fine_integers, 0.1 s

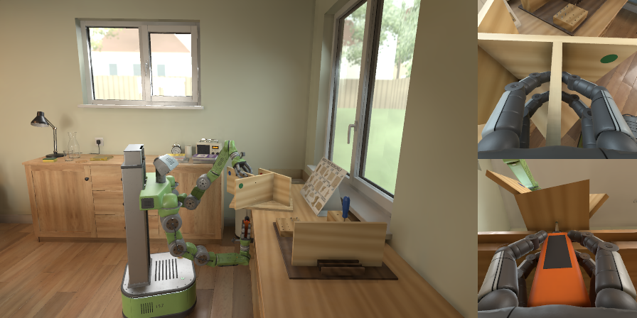R 555 -140 592, 4 -1 100, -27 -96 0, 30, tips 19 -22 144, 18 24 144, -18 26 146, -18 -25 145. L 552 -136 901, 28 -69 -67, -93 -37 -1, 8, tips 19 10 145, 18 -14 146, -18 -14 146, -18 9 145. Base. Camera 72 -1727 1362, 25 95 -20, 97 -26 1
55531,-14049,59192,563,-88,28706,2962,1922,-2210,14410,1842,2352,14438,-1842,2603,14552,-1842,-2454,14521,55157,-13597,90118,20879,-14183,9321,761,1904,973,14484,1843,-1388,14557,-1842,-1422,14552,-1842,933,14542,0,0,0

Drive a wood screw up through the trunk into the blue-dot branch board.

55608,-14102,60577,571,-152,28795,1487,1813,1274,12652,1842,-2554,11459,-1892,-2506,11441,-1942,2521,11459,55469,-13700,88819,21008,-14135,9116,0,1874,-2295,12138,1842,3525,10762,-1842,3517,10654,-1842,-3845,10575,-1,-19,-1
